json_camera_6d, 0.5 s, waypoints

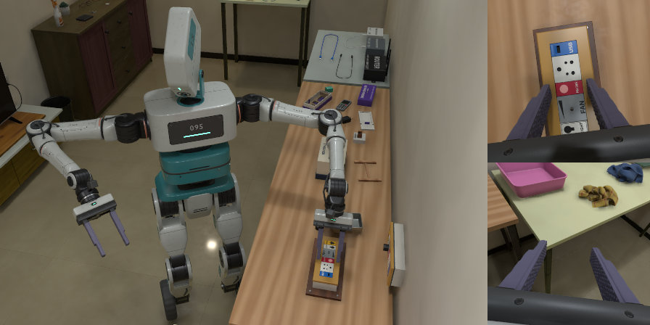R -410 268 1524, 51 83 -23, -80 36 -48, 70. L 299 332 1693, -6 96 29, -97 -12 19, 57. Base. Camera 1339, -2 -81 -59
{"right": {"position": [-0.410, 0.268, 1.524], "rotation": [0.311, -0.431, -0.847, -0.801, 0.361, -0.477], "gripper": 0.070}, "left": {"position": [0.299, 0.332, 1.693], "rotation": [-0.216, 0.270, -0.938, -0.974, -0.120, 0.190], "gripper": 0.057}, "base": [0.000, 0.000, 0.000]}

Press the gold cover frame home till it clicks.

{"right": {"position": [-0.410, 0.267, 1.523], "rotation": [0.311, -0.431, -0.847, -0.801, 0.361, -0.478], "gripper": 0.070}, "left": {"position": [0.299, 0.356, 1.721], "rotation": [-0.217, 0.277, -0.936, -0.974, -0.121, 0.190], "gripper": 0.057}, "base": [0.000, 0.000, 0.001]}
